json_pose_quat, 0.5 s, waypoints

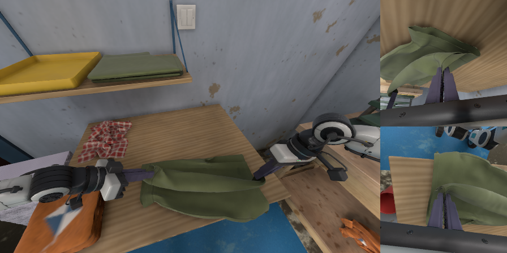R 348 -285 922, 6 27 -96, -10 96 26, 5. L 399 124 911, 37 -62 -69, 77 62 -14, 4. Base. Head -6 43. Camera 153 -8 1374, 73 -7 -68, -10 -100 0
{"right": {"position": [0.348, -0.285, 0.922], "rotation": [0.037, -0.045, 0.989, 0.134], "gripper": 0.005}, "left": {"position": [0.399, 0.124, 0.911], "rotation": [0.320, 0.370, 0.842, -0.225], "gripper": 0.004}, "base": [0.000, 0.000, 0.000], "head": [-0.099, 0.750]}

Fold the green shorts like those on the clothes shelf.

{"right": {"position": [0.333, -0.287, 0.910], "rotation": [0.019, -0.046, 0.989, 0.137], "gripper": 0.006}, "left": {"position": [0.390, 0.124, 0.903], "rotation": [0.323, 0.385, 0.835, -0.223], "gripper": 0.005}}
